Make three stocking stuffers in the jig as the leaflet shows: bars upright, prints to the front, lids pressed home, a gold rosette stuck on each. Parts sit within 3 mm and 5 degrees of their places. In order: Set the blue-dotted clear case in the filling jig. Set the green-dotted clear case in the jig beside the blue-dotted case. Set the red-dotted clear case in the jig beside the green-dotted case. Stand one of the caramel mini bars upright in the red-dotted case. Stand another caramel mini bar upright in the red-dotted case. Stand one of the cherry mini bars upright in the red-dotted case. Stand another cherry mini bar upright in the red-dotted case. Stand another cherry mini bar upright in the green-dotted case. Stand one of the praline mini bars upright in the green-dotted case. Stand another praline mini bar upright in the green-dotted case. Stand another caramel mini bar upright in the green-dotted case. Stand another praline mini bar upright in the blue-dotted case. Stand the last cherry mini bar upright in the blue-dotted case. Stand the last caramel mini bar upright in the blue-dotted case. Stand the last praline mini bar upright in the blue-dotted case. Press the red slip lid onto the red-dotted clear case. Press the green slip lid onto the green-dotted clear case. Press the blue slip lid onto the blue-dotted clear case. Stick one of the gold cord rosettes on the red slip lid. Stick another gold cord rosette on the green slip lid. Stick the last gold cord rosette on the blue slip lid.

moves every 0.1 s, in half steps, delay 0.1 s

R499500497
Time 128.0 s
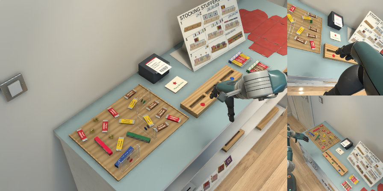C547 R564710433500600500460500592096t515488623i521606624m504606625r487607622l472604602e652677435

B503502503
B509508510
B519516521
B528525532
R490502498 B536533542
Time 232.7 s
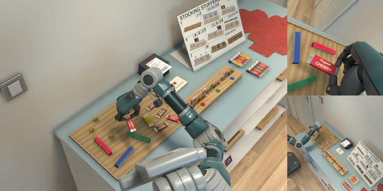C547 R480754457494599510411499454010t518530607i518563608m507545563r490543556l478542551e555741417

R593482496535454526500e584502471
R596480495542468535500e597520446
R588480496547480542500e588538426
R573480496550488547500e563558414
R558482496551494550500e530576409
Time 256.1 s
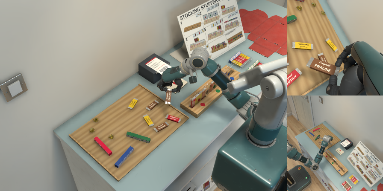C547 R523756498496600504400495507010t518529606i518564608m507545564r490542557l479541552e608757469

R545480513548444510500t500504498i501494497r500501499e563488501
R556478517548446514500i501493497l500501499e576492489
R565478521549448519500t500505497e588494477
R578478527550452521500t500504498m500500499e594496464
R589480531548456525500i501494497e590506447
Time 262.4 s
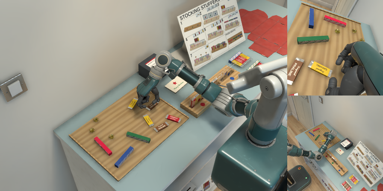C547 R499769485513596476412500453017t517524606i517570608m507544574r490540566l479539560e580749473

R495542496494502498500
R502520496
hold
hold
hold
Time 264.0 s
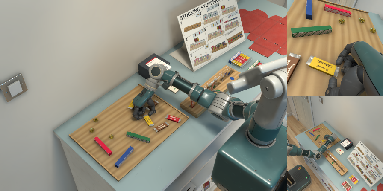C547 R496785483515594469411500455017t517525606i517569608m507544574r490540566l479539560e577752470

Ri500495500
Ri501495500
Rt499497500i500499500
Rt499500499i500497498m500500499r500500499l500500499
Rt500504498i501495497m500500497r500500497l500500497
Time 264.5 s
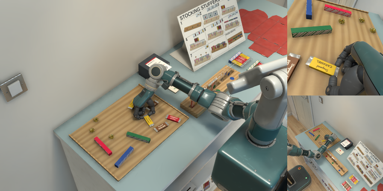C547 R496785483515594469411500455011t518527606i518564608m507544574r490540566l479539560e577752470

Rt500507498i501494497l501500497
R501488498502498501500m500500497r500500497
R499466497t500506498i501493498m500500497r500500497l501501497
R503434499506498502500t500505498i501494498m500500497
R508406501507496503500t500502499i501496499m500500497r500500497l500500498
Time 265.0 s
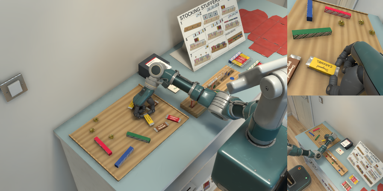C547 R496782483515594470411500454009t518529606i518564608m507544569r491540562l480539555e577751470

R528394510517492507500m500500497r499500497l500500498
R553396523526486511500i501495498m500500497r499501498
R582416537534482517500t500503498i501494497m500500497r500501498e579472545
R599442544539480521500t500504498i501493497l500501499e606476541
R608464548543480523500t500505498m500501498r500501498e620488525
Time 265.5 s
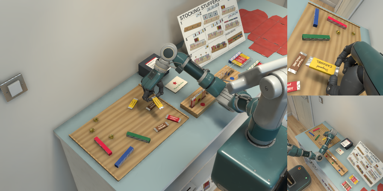C547 R508759490507599492416502445009t518530606i518564608m507544564r490540558l479540553e586746477

R610474549544478525500i501492496l500501499
R607476550543480527500t500506497r499501499l500501499
R609478551542482529500r499501499
R609478551540484532500r500502499
R610478549540486533500e630498455
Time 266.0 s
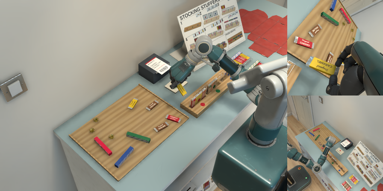C547 R535752505482594528426506433010t518530606i518564608m507545563r490542556l478541551e618744479

R607478550540488534500e613510439
R609480551537490535500e590526427
R610482553536492537500e564540421
R612484554536494537500e537550422
R608488553534496536500e515550430
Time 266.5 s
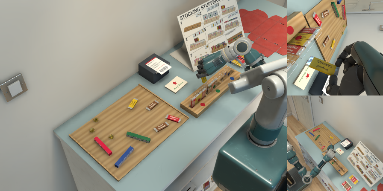C547 R561746520451569553430505429010t518530606i518564608m507545563r490543556l478541551e644748464

R601492548531496535500
R581502539526498531500
R556516526520500524500
R529520513513500516500
Rt500505498i501493497
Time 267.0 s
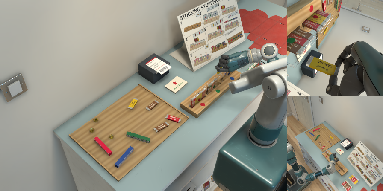C547 R582745531436540565430504428010t518530606i518564608m507545563r490543556l478541551e645758450

Rt500502499i501495498
Rt500501499i501496498
R499500497m500500501r499500501l500500501
hold
Rm500499502r500499501
R499502497502500501500
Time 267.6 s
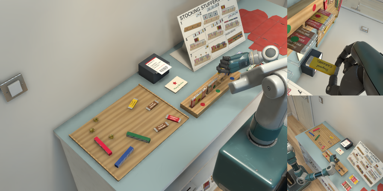C547 R582746531435538565430503428010t518530606i518564608m507545564r490543557l478542552e644760449

R498510499504498502500
R500516500
R500514500
R504510502
R505508504
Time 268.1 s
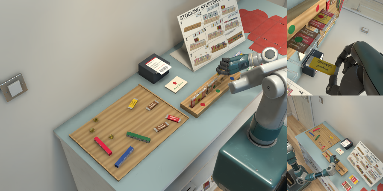C547 R582748531434537565431504428009t518530606i518564608m507544565r490542557l478541552e643761448

R506512502
R503518499
R501532498499500502500
R501548498498500504500
R501552498498500504500
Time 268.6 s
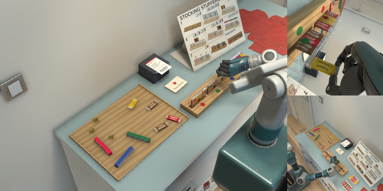C547 R583753532434537565431503428009t518530606i518564608m507544565r490542557l478541552e643762447

R499544497497500503500
R499528497
R499512497497500501500
hold
hold
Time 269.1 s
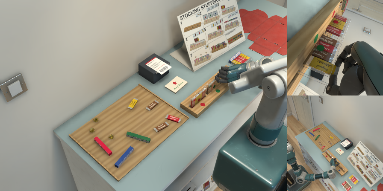C547 R583763533433537564431500428009t518530606i518564608m507544565r490542557l478541552e641764444

R499498493502502501500
R497498492
hold
hold
R503500499
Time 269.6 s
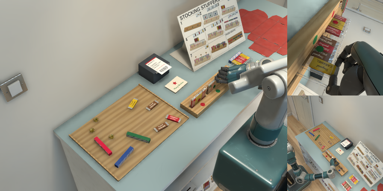C547 R582762532433536565430500428009t518530606i518564608m507544565r490542557l478541552e640765443

R504500502
hold
R501498498
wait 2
Ri500498499
Rt499500500i500499500
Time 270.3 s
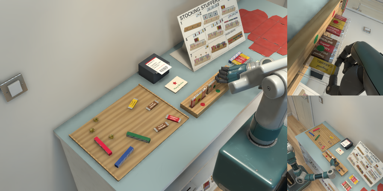C547 R583763532433536565430500428009t518530606i518564608m507544565r490542557l478541552e641765444

Rt500499500i500501500
Rt500498500i500502500
Rt500497500i500502499
Rt500496501i500503500
Rt500497500i500503500m500500502r500499502l500499501
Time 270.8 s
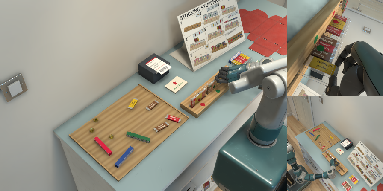C547 R583763532433536565430500428012t518527606i518566608m507544565r490542557l478541552e641765444

Rt499499500m500499505r500499504
R499486497i499501500m500500506l501498503
R496464494495500496500m500500506l501498503
R480452481488504488500r500500502l501499505
R455456459475510476500m499500503r500500502
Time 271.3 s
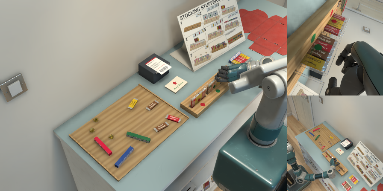C547 R583760532433537565430500428016t517525607i517569608m507544571r490541561l479539555e641764445

R431472438467516466500r500500502
R417490425461522464500m500500501r500500502l500500502
R412504421458528467500r500500502
R413510424454534470500r500500502
R420510429455540472500
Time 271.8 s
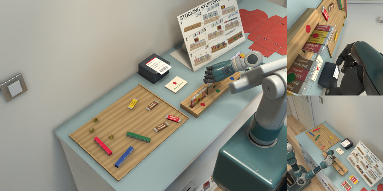C547 R567756518457570558420501440016t517525606i517569608m506544574r490541564l479539559e646758449

R424510433456546477500r500499501e463492547
R429510437455552483500e446506540
R432510440455556487500e435516531
R436510442457558493500e431522518
R437510443458560497500e426528505
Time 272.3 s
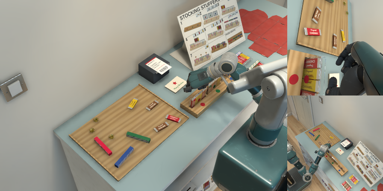C547 R549760501492593535403501476016t517525607i517569608m506544574r490540566l479539560e636757461

R441510444460560502500e425534492
R442510447461562505500
R442510447464562508500
R444512448467564512500
R446514449470564515500
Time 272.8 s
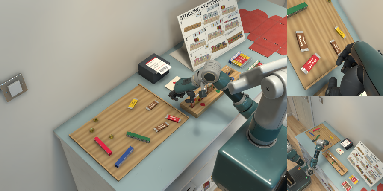C547 R535763486501600502404500528016t517525607i517569608m506544574r490540566l479539560e617765458

R448520449471564518500
R452530454474562521500
R459544459477558523500
R472554469483546519500
R486558481491530511500
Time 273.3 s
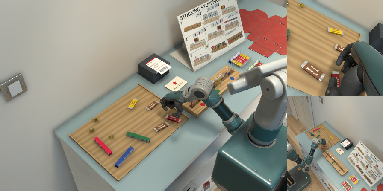C547 R521769474480596481432500574016t517525607i517569608m506544574r490540566l479539560e606776440

R495546491495516507500e523508462
R499524497
hold
hold
hold
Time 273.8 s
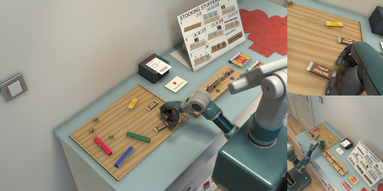C547 R519778472471594480444501583016t517525607i517569608m506544574r490540566l479539560e609779431

R501508498503500499500
R501520498503498499500
R501530498
R501530498
R502524496
R499516497
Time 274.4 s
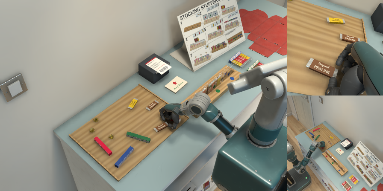C547 R519783472472594480443500582016t517525607i517569608m506544574r490540566l479539560e611779429

R499508497
hold
hold
Rt501505500i501495500
hold
Ri501495500
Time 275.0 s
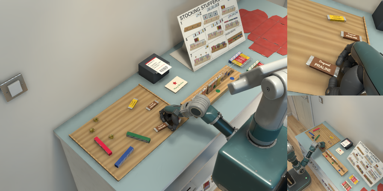C547 R519785472472594480443500582015t517526606i517568608m506544574r490540566l479539560e612779428

Rt500502500i500495500
Rt499500500i500498499
Rt500503498i501495497m500500497r500500497l500500498
Rt500506497i501494496l501500497
Ri501494497m500500497r500500497
R502488496t500506498i501492497m500500497r500500497l501501497
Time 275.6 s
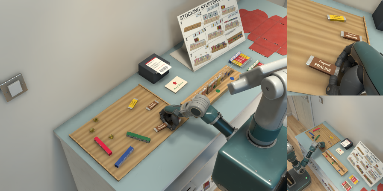C547 R519785472472594480443500582009t518529606i518564607m507544572r490540564l479539558e612779428

R502468496t500507498m500500497r500500497
R501436498502500501500t500505498m500500497r500500497l500500498
R502408501504500502500t500503498i501495498m500500497r500500497l500500498
R508390506512498503500m500500497l500500498
R520388515526494505500m500500497r500501498l500501498
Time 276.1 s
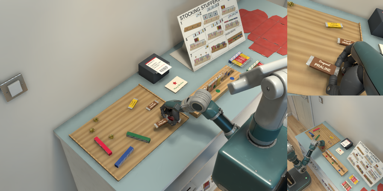C547 R520774472471594481443499582009t518529606i518564608m507544567r490540560l479539554e608778432

R534406528539488506500t500502499m500501498
R548434540548478505500t500503499r499502499l500501499
R559460549548468499500
R567472557545458491500
R571478563540454487500i501494498
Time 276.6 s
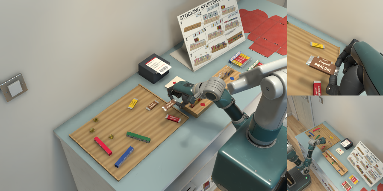C547 R527755480468595505435475572009t518530606i518564608m507545564r490541557l478541552e617773444

R572480566538452483500t500504498i501494497m500500499r500501499l500501499
R573482564538452482500t500505498i501493497
R573482564538452482500t500506497i501492496e595430521
R573484564538452482500t500507497r500501499e579438510
R573486564538454483500i502491496e564446503
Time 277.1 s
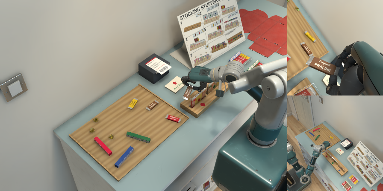C547 R547749499475592529409467524009t518530606i518563608m507545563r490543557l478542551e645756454

R575488564539456484500e552456496
R577488565541458485500m500501499e538470492
R577488565542460488500t500506497i501492496
R575490564543462490500t499503498i500495497
R577492565542464494500t499502498i500496498m500499501
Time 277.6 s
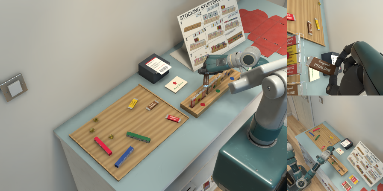C547 R566746517471582549404479479010t518530606i518563608m507545563r490543556l478542551e657746454

R577494565543464497500r500499501l501499501
R576494567543466501500t500502499m500499502
R574494566543466505500i501494498
R570496560542468509500t500503498m500501500
R564500553538470514500t500503499l500501500
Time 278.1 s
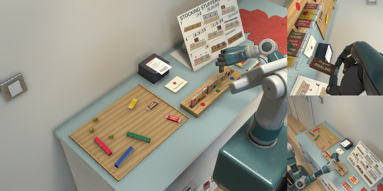C547 R585744535454561565416493446009t518530606i518564608m507544564r490542557l479541552e656747453

R548508540531472513500t500502499i501495498
R530514526523478512500
R513512510514484508500t500503498m500499500
R504506502t500502499m500499501l500499500
R499500497502498501500
